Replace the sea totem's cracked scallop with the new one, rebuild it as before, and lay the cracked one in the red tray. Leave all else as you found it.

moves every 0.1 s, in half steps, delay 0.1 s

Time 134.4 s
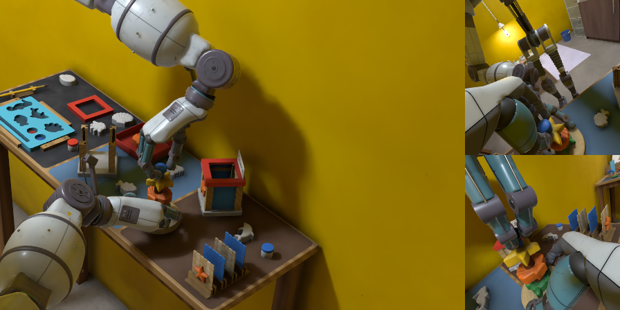C535 R484784589526560576594501467049t525511653i523606655m508554585e425745445 L485754590500600502574499567024t520467653i535421655m509424654e415665645

L501502502497406499500t501501500i499496500m500494500
L503500501497404499500t500499500i499500500e422496567
Rt495506500 L503500501496404497500t500498500
L501500502496404497500e422480558
L501500502496408497500
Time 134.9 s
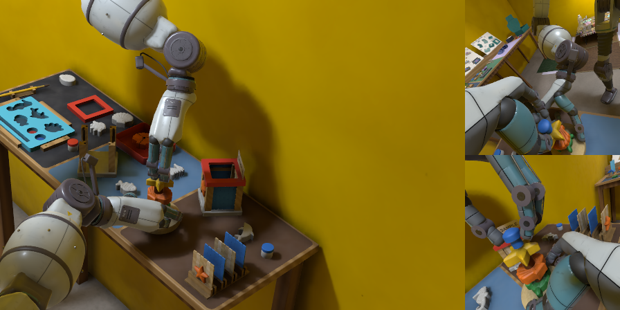C535 R484784589526560576594501467049t525511654i523606655m508554585e425745444 L486754591499600501499499600032t521468653i533416654m509416654e398665661

L501498502498420496500
L500502500499432498500e469456527
L502502499499440498500e489436514
L500502500499446498500
L500500500499452498500e492460506
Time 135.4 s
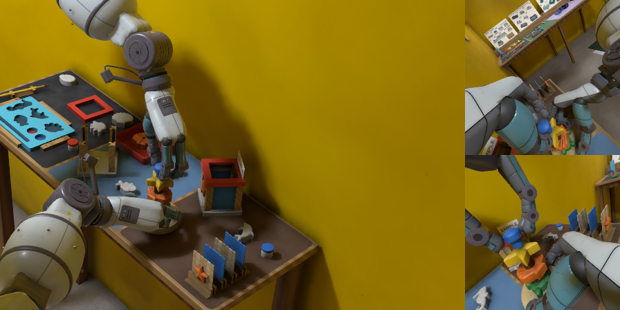C535 R484784589526559576594501467049t524511654i523606655m508554585e424745445 L486754591499600501439498579031t521468653i533416654m509416654e388654669

R500514500 L498502501497454499500e483500511
L500502500499454498500e473536514
L501502502500450500500
L504500503500446500500
L503500501499442498500
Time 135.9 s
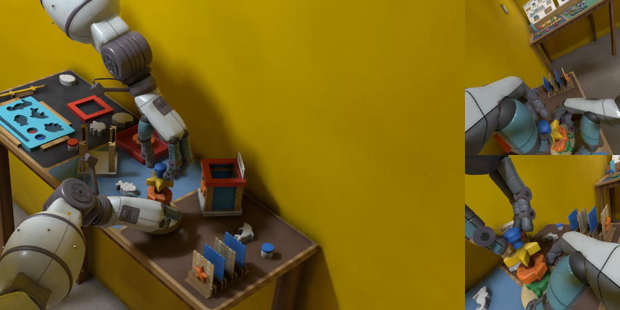C535 R484784589526560576594501467049t524511654i523606655m508554585e425745445 L485754591499600500411499546031t521468653i533416654m509416654e383654672

L500502500501436497500
L501500502502424499500
L502500504502412499500e522556477
L503502501502406499500
L502504499502406499500e554546456
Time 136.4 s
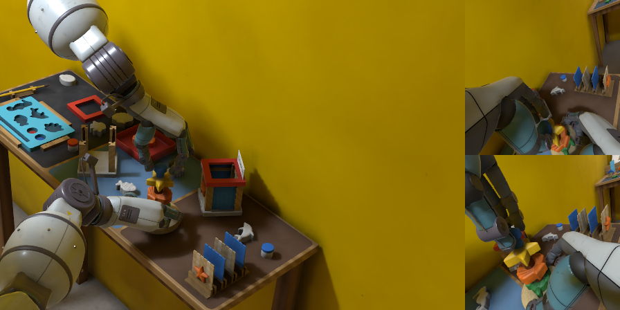C535 R484784589526560576594501467049t524511654i523606655m508554585e425745445 L485754592500600499402500481031t521468653i533416654m509416654e382668670

L500504500503408501500
L500502500503414501500e562538446
L499504498502428504500
L500504500502448504500
L500504500504472503500
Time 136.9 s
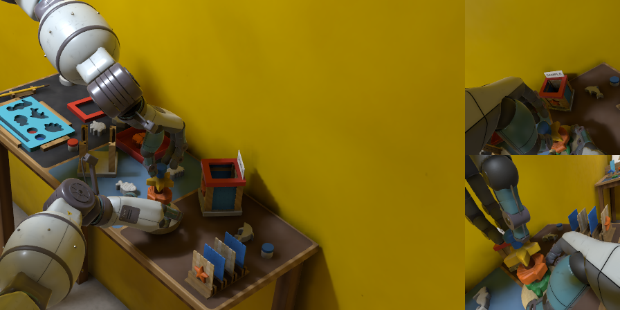C535 R484784589526560576594501467049t524511654i523605655m508554585e425745445 L485754591501600499439500421031t521468653i533416654m509416654e395679659

hold
L500502500
hold
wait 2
L502504504
hold
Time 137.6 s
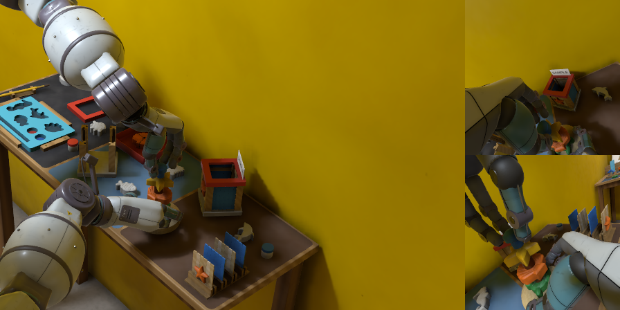C535 R484784589526560576594501467049t524511654i523606655m508554585e425745445 L485754591500600501445501416031t521468653i533416654m509416654e398681656

hold
L503502501
hold
Lm500501500
Li500504500m500504500
L498500501498500501500m500505500
Li500505500m500505500
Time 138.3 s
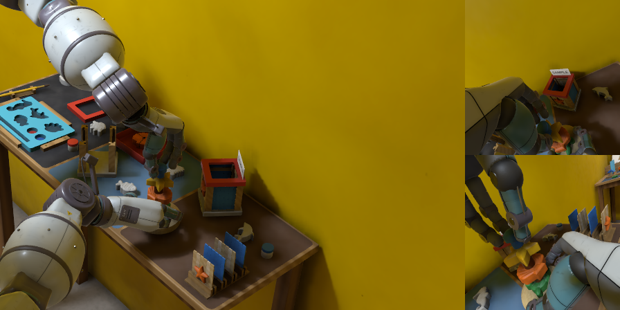C535 R484784589526560576594501467049t524511654i523606655m508554585e425745445 L485754592500600501445501416029t521468653i533418655m509419654e398681656

L501502502i500505500m500505500
Lt500501500i500505500m500505500
L503502501500502500500i500505500m500505500
L503502501500512500500i500505500m500505500
L500502500500528500500t500499500i500501500m500501500e484482522
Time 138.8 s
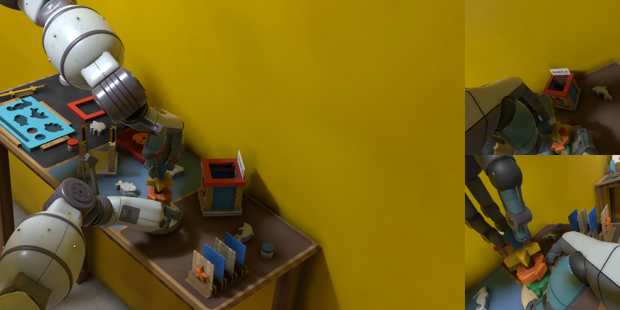C535 R484784589526560576594501467049t524511654i523605655m508554585e425745445 L485754592500600500444500417022t521469653i534425655m509426655e397681656

L500502500500548500500t501495499i500501499m500501499
L500502500500566500500t501489498i499504498m500503498e457466543
L503500501500580500500t501484496i499508497m500506497
R500512500 L503500501497588499500m500506497e440456549
L503500501497592499500t501485496i498509497m499507497
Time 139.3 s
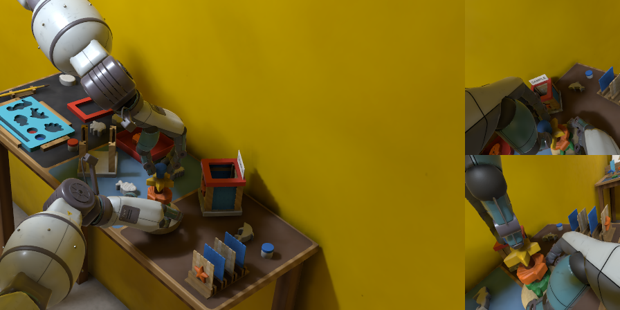C535 R484784589526560576594501467049t524511654i523606655m508554585e425745445 L485755592499600502410500457018t521465652i534426654m509428654e389674664

L502500499497594499500e456450536
R500514500 L502502499498588501500
L502502499496578502500t502486497
L500502500496570502500e504442507
L500502500496560500500e518434500
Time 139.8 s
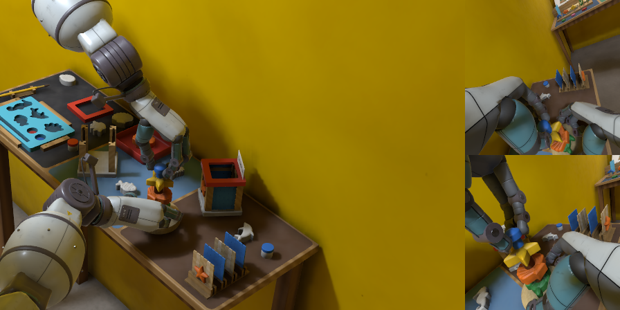C535 R484784589526560576594501467049t524511654i523606655m508554585e424745445 L485755591500600501405499531017t521465653i533425654m508428654e381662672

L501502502498550501500
L501502502498544501500e529450490
L503502501498544501500
L503502501501546502500e506520495
L503502501501548502500
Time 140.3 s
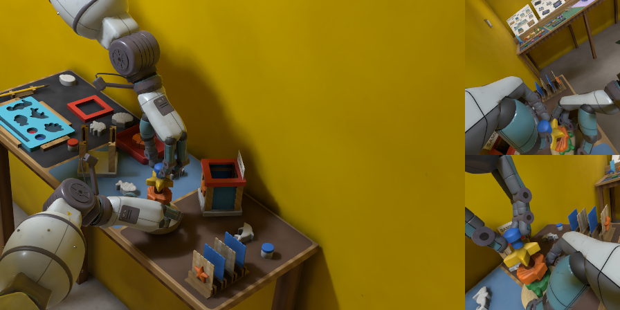C535 R484784589526559576594501467049t524511654i523606655m508554585e424746445 L485754591500600500428500569017t522465653i533425654m508429654e386648671

L501502502498548501500
L501502502498552501500
L503502501500564500500
L502502499500576500500t500486496i499510497
L500502500501584502500e555532458
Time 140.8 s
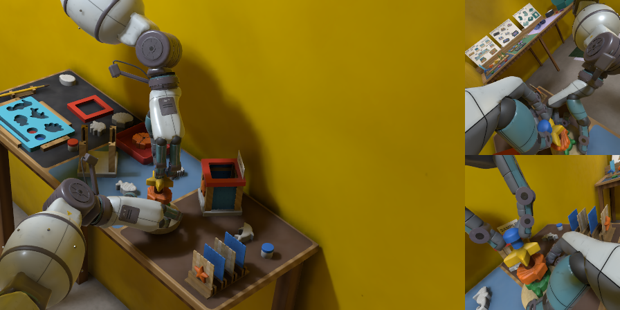C535 R484784589526560576594501467049t524511654i523606655m508554585e424745445 L485754591501600500469500595017t522464653i534425655m508429654e388661668

L502502499501590502500
R502514499 L503504501501594502500e578510442
L501504502503594501500
L501504502503594501500e578496433
L501504502504594503500
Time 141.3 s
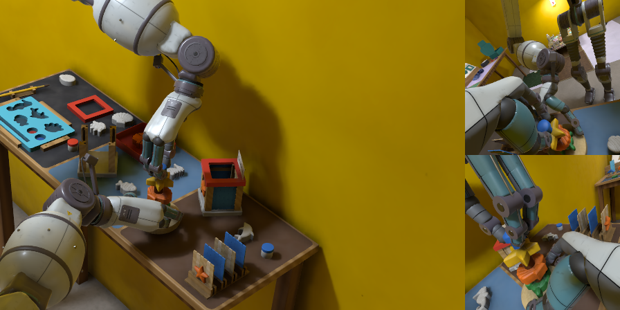C535 R484784589526560576594501467049t524511654i523605655m508554585e425746445 L485754591501600499548501588017t521464653i534426655m508429654e404666656

L501504502505594502500e569488433
L501504502504592500500
L501504502504580500500e547484451
L502504504504564500500
L504504503504538500500
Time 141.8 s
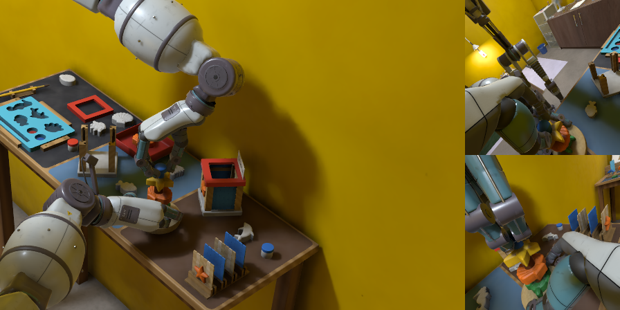C535 R484784589526559576594501467049t524511654i523605655m508554585e425745445 L485754590500600499595500530017t521464653i534426655m508429653e419664641

hold
L504504503503502501500m500505498
hold
hold
L504502503502498499500t500489497i498508498m500504499
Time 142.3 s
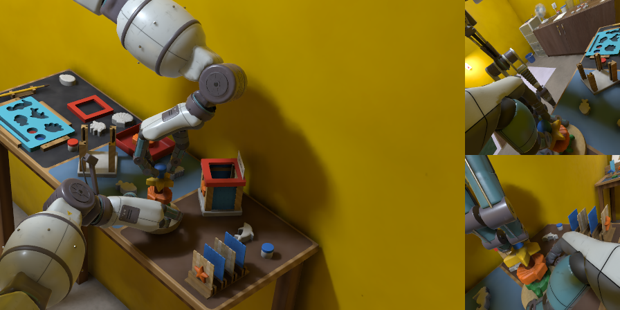C535 R484784589526560576594501467049t524511654i523605655m508554585e424745445 L485754591499600499598501519017t521464653i534426655m508429653e421663638

L504502503502494499500t500496499i499503499m500502499
L504502503502482499500t500501500i500500499m500500499
L504502503500470500500i500499500m500499500
L504502503499454498500t500501500e479504524
L504502503500440500500i500499500m500499500
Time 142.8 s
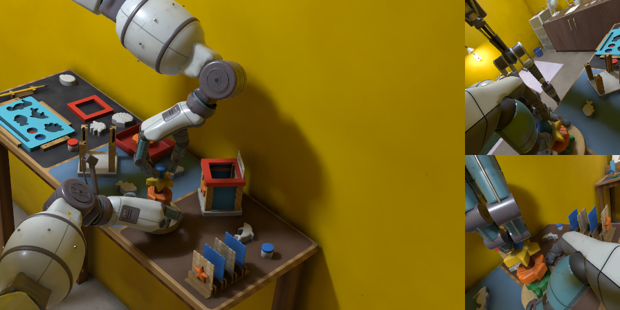C535 R484784589526559576594501467049t524511654i523605655m508554585e425745445 L485754591499600500594501534020t521466653i534424655m508427654e420664640

L502502504500424500500t501503500i500498500m500498500
L501504502500412500500t500505500i500494499m500493499e443512561
L502502504499406498500t500503500i499493499m500491500
L504500503497404499500i499495500e425500568
L502500504497404499500t500498501m501497501
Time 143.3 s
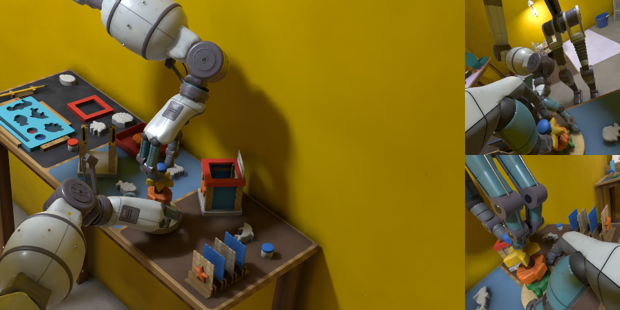C535 R484784589526560576594501467049t525511654i523605655m508554585e425746445 L485755591499600501548499588032t521470653i534417654m508418654e409666652

L501500502497404499500e420488564
L498504501497404499500i500501500
L501502502498406496500t500499500e430472552
L501500502498418496500
L502500499498432496500e466454526
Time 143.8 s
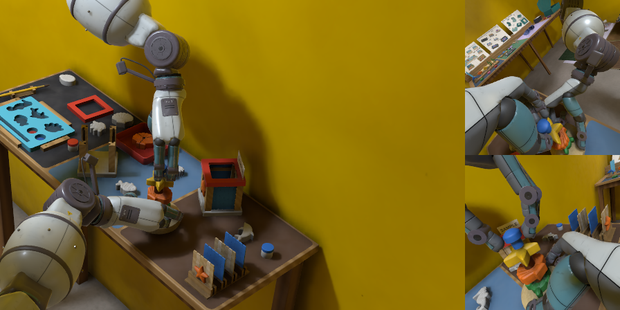C535 R484784589526560576594501467049t524511654i523605655m508554585e425745445 L485755591499600501467499594031t521468654i534416655m509417655e391662666

L500504500499440498500e488440515
L501502502499446498500
L500500500499452498500
L499500498497454499500e492484506
L500500500499456498500e479522511
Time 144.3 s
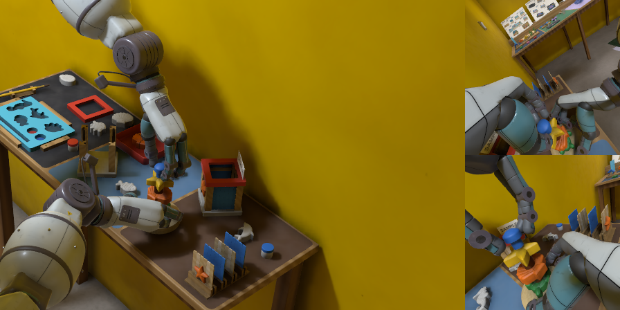C535 R484784589526559576594501467049t524511654i523605655m508554585e425745445 L485755591500600501426499567031t521468654i534416655m509417655e387649670

L500504500500450500500e463568515
L502502504500440500500e460586509
L502500504500432500500
L502500504501424497500
L503502501502416499500
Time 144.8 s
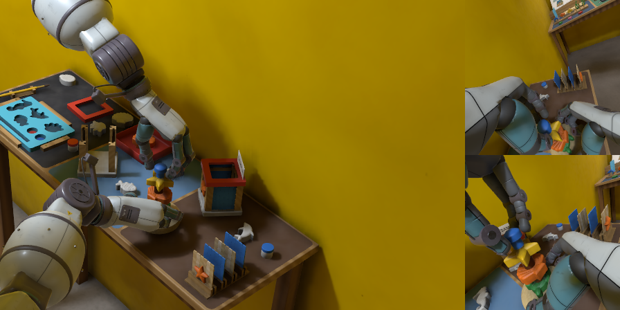C535 R484784589526560576594501467049t524511654i523605655m508554585e425745445 L485754592499600500402499522031t521468654i534417655m509417655e380662672

L503502501502410499500e529556474
L503500501502406499500m500499500
L500504500502406499500e558546455
L500504500503408501500
L500502500504420503500e563532447
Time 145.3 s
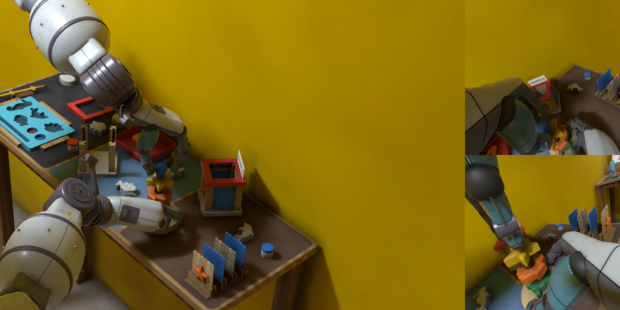C535 R484784589526560576594501467049t524511654i523605655m508554585e425746445 L485754592501600499417500445031t521468653i534417655m509416655e387676665

L499504498502434504500e558514455
L500502500502458504500
hold
hold
hold
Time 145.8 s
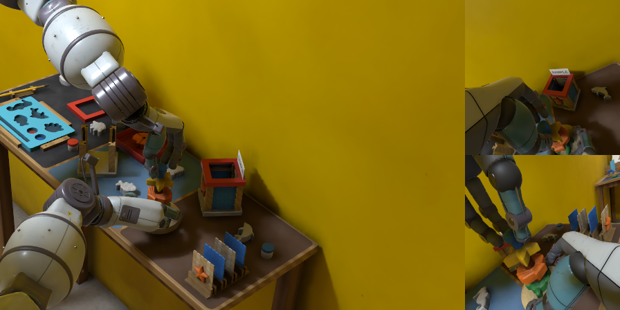C535 R484784589526559576594501467049t524511654i523605655m508554585e425745445 L485754592500600499445500416031t521468653i534417655m509416655e397681657

L500502500t500498500m500501500
L500500500500498500500t500495500i500504500m500504500
Lt500494500i500505500m500505500
Lt500499500i500505500m500505500
Li500505500m500505500
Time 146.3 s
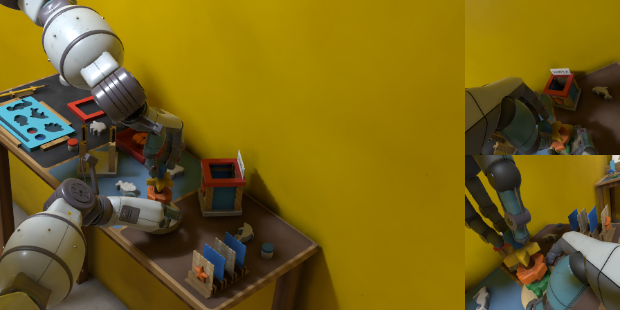C535 R484784589526559576594501467049t525511654i523605655m508554585e425745445 L485754591500600500446500416024t521465654i534421655m509420655e397681656

L503502501501504502500i500505500m500505500
L503504501501516502500i500505500m500505500
L503504501500532500500i500500499m500505500
L501502502500552500500t500494499i500502499m500501499e465472536
L501502502500568500500t501487497i499504499m499503498
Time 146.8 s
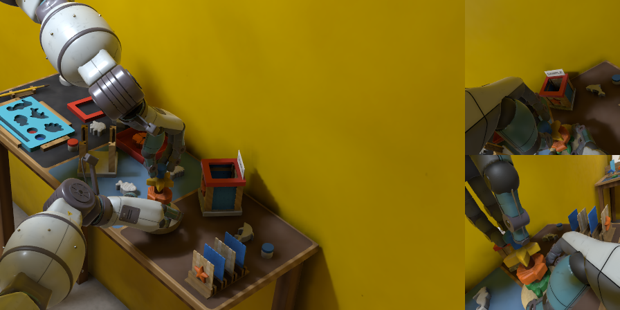C535 R484784589526559576594501467049t525511654i523605655m508554585e425745445 L485754592499600500433500426021t521466654i534424654m509426655e396680658

L503502501499582498500t501483495i499508498m499505497e444458549
L502502499497590499500t501482495i498509497m499506497
L503502501498592501500
L503502501498592501500e459450534
L503502501496586500500
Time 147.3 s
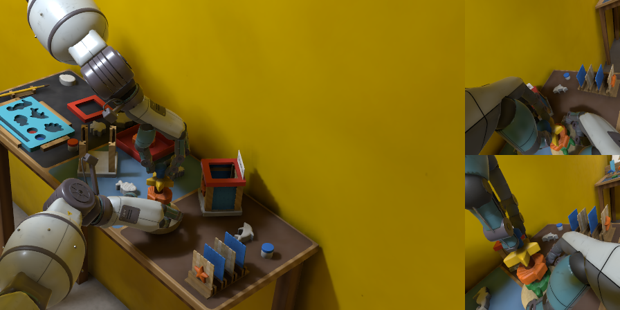C535 R484784589526560576594501467049t524511654i523605655m508554585e425745445 L485755591499600502400499492017t521463653i534425654m508427654e384670669

L501502502496578500500
L501502502496568502500e507442505
L503502501498556501500
L502502499498548501500e529440492
L503502501498544501500
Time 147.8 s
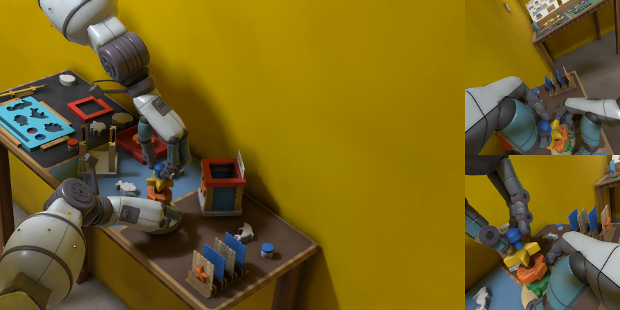C535 R484784589526559576594501467049t525511654i523605655m508554585e425745445 L485755591500600501414500551017t521463653i533425654m508426654e382656672

L503502501499544503500
L503502501499546503500
L503502501498546501500e500546496
L503502501500546500500
L503502501500552500500
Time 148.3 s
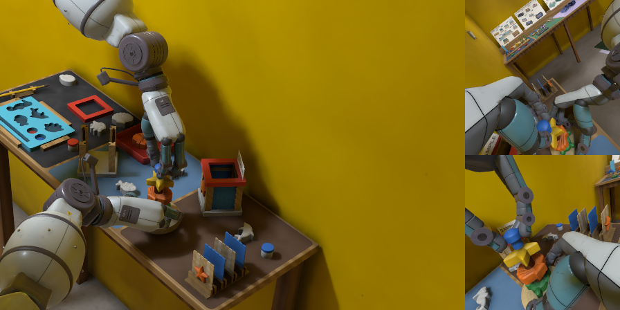C535 R484784589526560576594501467049t525511654i523605655m508554585e425746445 L485755591500600500441500581017t521463653i533425654m508426654e386653670

L502502499501566502500
L502502499501576502500
L502502499501586502500e557534457
L502502499501590502500
L502504499501594502500e579512439
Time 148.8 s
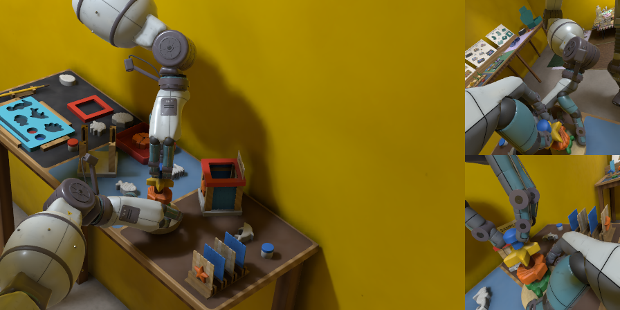C535 R484784589526560576594501467049t524511654i523606655m508554585e425745445 L485754591501600500501500600017t521463653i533425654m508426654e393665665

L502504499502594504500
L502502499504594503500t500484495m501506498e580498432
L500504500504594503500
L500504500504594503500e569488433
L500504500504592503500
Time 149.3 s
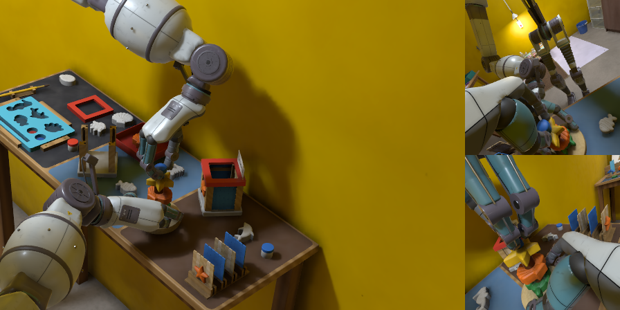C535 R484784589526560576594501467049t524511654i523606655m508554585e425745445 L485755591501600499575500566017t521463653i534425654m509426654e411666649

L500502500505580502500
L500502500504562500500e534486465
R500514500 L500502500503536501500
hold
hold
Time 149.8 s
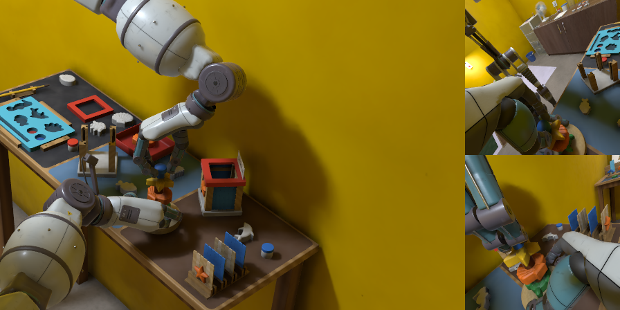C535 R484784589526560576594501467049t525511654i523606655m508554585e425745445 L485754591500600499598500519017t522464653i534425654m509427654e421663639

L501502502500500500500
hold
hold
hold
L503502501500500500500
hold
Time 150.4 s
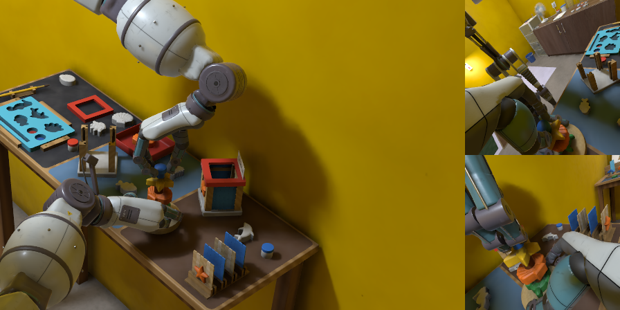C535 R484784589526560576594501467049t525511654i523606655m508554585e425745445 L485754591500600498598501519017t522464653i534425654m509427654e421663639

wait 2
Lt499484496m499505499
L500502500504496500500t499492498i499504499m500502499
L500502500506492499500t500501500i500499500m501500500
L500502500504484500500m500499500
L501502502502472499500i500499500m500499500
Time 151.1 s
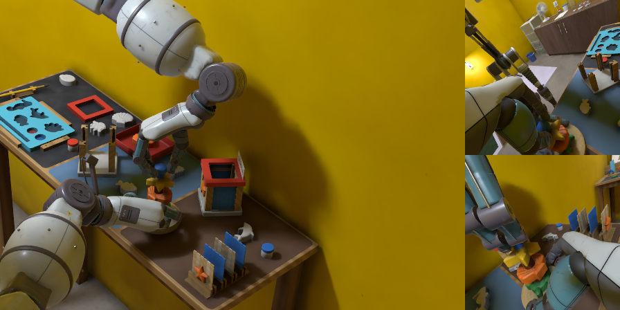C535 R484784589526560576594501467049t525511654i523606655m508554585e425745445 L485754591500600499598500521019t521465653i534425654m509426654e421663639

L502502504500454500500t500500499i500499500m500499500e481506523
L502502504500440500500t500501500i500499500m500498500
L502502504500424500500t500504500i500494500m500494500
L501502502500412500500i500494500m500491500e442512557
L502502504497406499500t500502500m500493500
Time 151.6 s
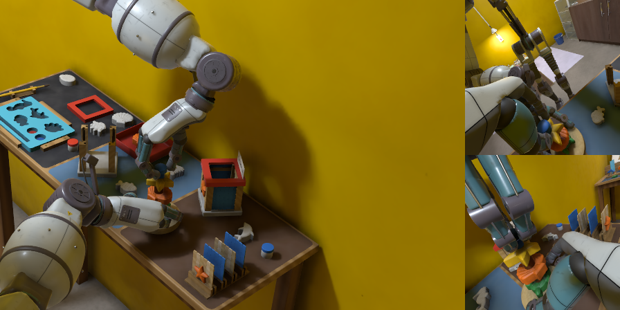C535 R484784589526559576594501467049t525511654i523606655m508554585e425745445 L485754590500600501580500561025t521467653i534421654m509423654e415666646

L504500503497404499500t500499500m500497500e425500568
L502504504497404499500
L502500504497404499500e420490564
L499502503499404498500
L501500502498408496500e432470551
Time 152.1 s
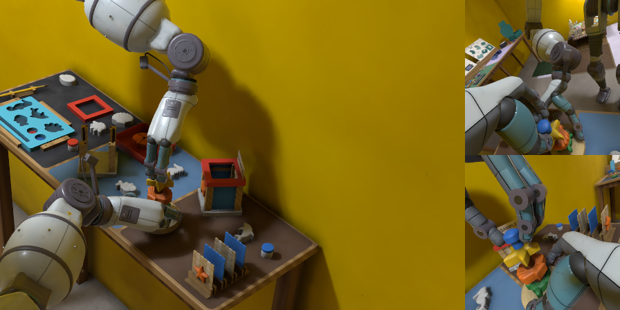C535 R484784589526560576594501467049t525511654i523606655m508554585e425745445 L485755591499600501507499600031t521468653i534417655m509416654e397665661

L500502500496420497500
L501500502496434497500e466456526
L501502502499440498500e486440516
L501500502499444498500
L500502500500450500500e493466508
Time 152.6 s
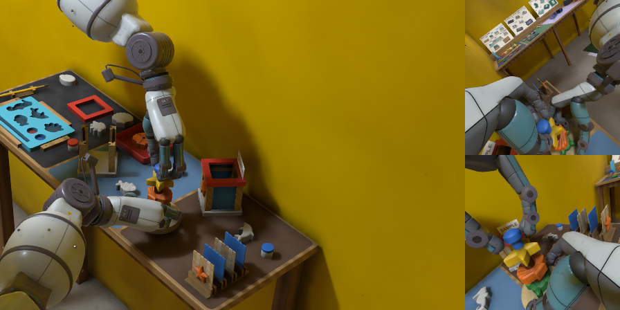C535 R484784589526560576594501467049t524511654i523606655m508554585e425745445 L485754591499600501442499582031t521468653i534417655m509416654e387654670

L500502500500454500500e482504509
L500502500499454498500e471538513
L499502503499450498500
L502502504502444499500
L504498503502442499500
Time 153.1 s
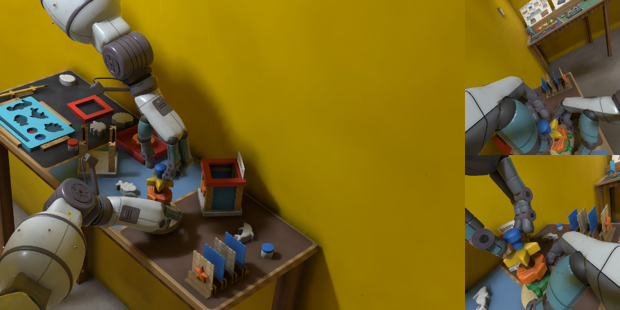C535 R484784589526560576594501467049t525511654i523606655m508554585e425746445 L485755591499600500413499550031t521468653i534417655m509416654e382656672

L503502501502434499500
L501502502500422500500
L501502502499412498500e521558476
L502502504502406499500
L502504499503406501500e555548454
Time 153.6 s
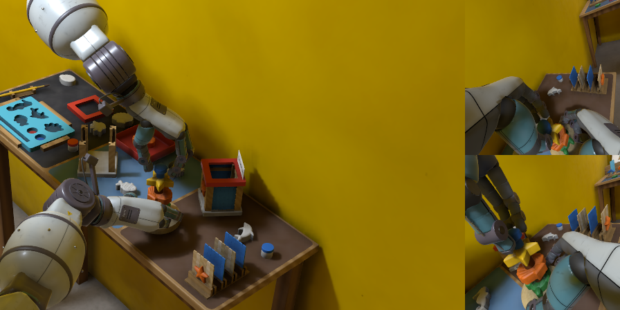C535 R484784589526560576594501467049t525511654i523606655m508554585e425746445 L485754592499600499401499488031t521468653i534417655m509416654e381670670

L500504500503408501500
L500502500503416501500e562540446
L498506501504428503500
L500504500504450503500
L500504500504476503500
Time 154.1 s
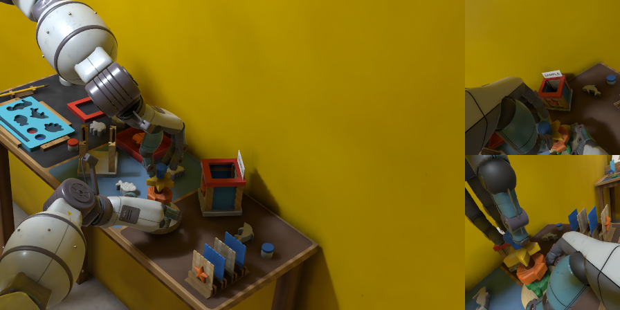C535 R484784589526560576594501467049t525511654i523606655m508554585e425745445 L485754592501600499436500423031t521468653i534417655m509416654e394681659

hold
hold
L500502500
hold
Lt500499500i500501500m500501500
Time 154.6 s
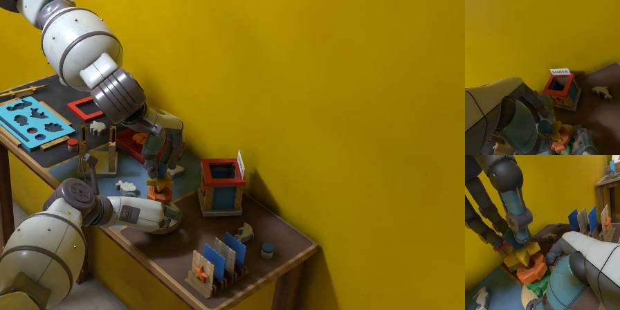C535 R484784589526560576594501467049t525511654i523606655m508554585e425745445 L485754592500600500445501416031t521468653i534417655m509416654e397683656

Lt500495500i500505500m500504500
L501500502498498501500m500504500
Lt500496500i500505500m500505500
Lt500501500i500505500m500505500
Li500505500m500505500
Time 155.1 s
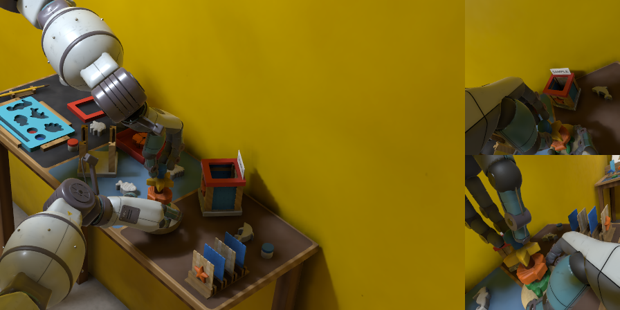C535 R484784589526560576594501467049t525511654i523606655m508554585e425745445 L485754591500600500446500416023t521465653i534422655m509420654e397683656

L503502501500502500500i500501500m500505500
L501504502500514500500m500505500
L501504502500530500500t500499500i499502500m499500500e481480521
L503502501500552500500t501493499i499505499m499501499
L503500501500568500500t501487497i499508498m500503498
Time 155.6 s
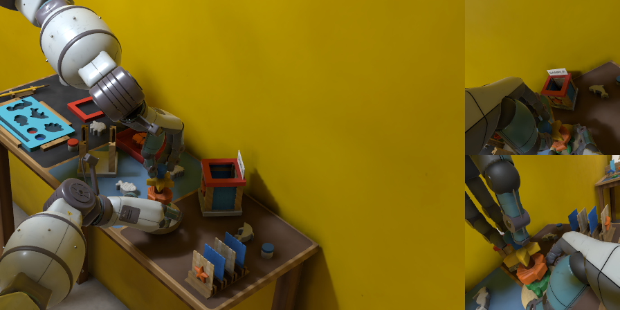C535 R484784589526560576594501467049t525511654i523606655m508554585e425745445 L485755592500600500438500422021t521467653i534424655m509427655e395681658

L500502500498580501500t502483496i499509497m500506497e444462549
L501502502498588501500m500506497
L501502502497594499500t501485496e447452545
L501502502497594499500
L500504500496586500500
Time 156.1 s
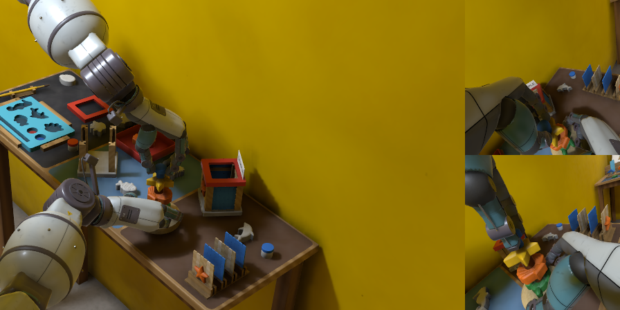C535 R484784589526560576594501467049t525511654i523606655m508554585e425745445 L485755591499600501402500482017t522464653i534426655m509427654e383671669

L502504499496578502500e491446514
L503504501498568501500
L502504499498558501500e520436499
L500504500496550502500
L501504502498546501500e527452491
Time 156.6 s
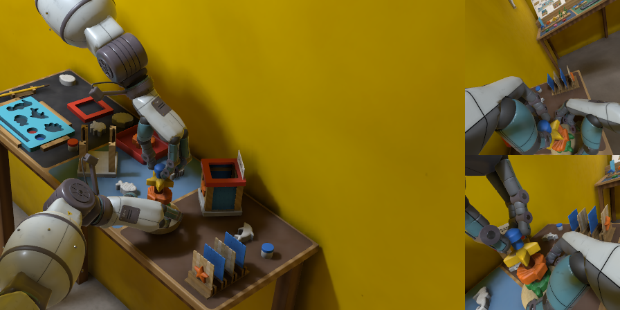C535 R484784589526560576594501467049t525511654i523606655m508554585e424745445 L485755591500600501412500547017t521464653i534426655m509426653e382657672

L501502502498546501500
L503502501499548503500e520494490
L503504501499548503500
L503504501500548500500e510532493
L500502500500554500500
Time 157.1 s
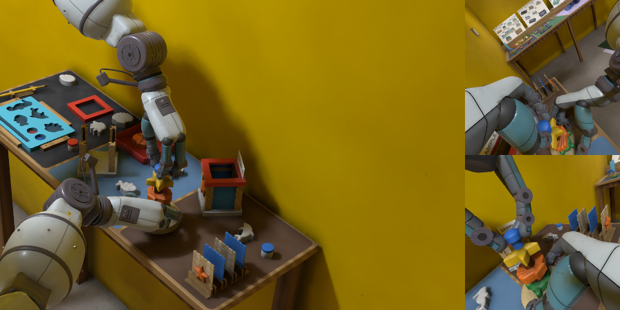C535 R484784589526559576594501467049t525511654i523606655m508554585e424745445 L485755591500600500438500579017t521464653i534426655m509427653e387652670

L502504499501566502500
L502504499501578502500e540544468
L502504499500586500500
L502504499501592502500e567522447
L500504500501594502500
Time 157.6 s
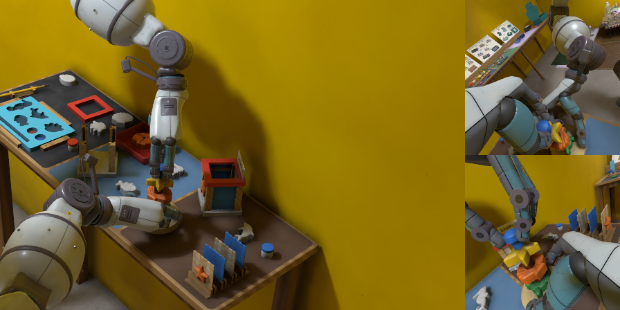C535 R484784589526560576594501467049t525511654i523606655m508554585e425745445 L485755591501600500495500600017t521464653i534426655m509426653e394663664

L502504499501594502500e579504435
L500504500504592503500
L500504500504594503500e575492432
L500504500503594501500
L500504500504590500500e558486438
